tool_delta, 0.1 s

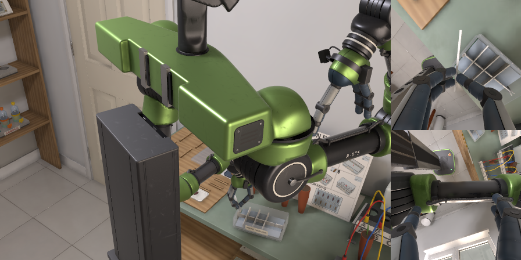R 297 483 802, 0 100 0, 85 0 53, 126, tips 0 -75 146, 12 74 147, -12 74 147. L 163 1170 1314, -10 99 -5, 98 11 16, 0, tips 0 9 144, 12 -8 146, -12 -8 146. Base. Camera 2128, 0 54 84, 100 0 0

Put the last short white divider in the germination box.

R500500500 L443552501501499539500t500496498i500504498m500504498 B500500500
